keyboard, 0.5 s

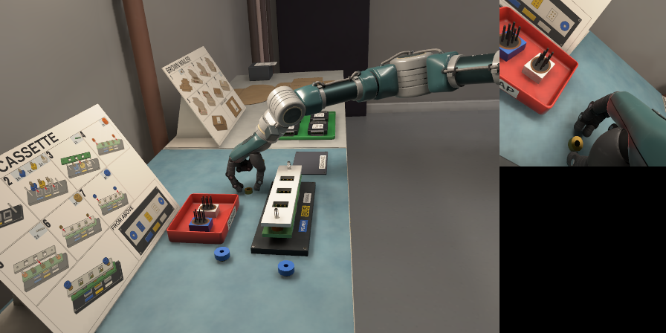R -46 454 880, 1 100 0, -98 1 20, 28, tips 15 25 124, 24 68 125, 6 68 125, -10 40 66, -21 39 59. Base. Camera 1325, -4 42 91, 100 9 0

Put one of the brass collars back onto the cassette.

> f6 w1 x16 thumb -1 8 0 index 0 -10 0 middle 0 -9 0
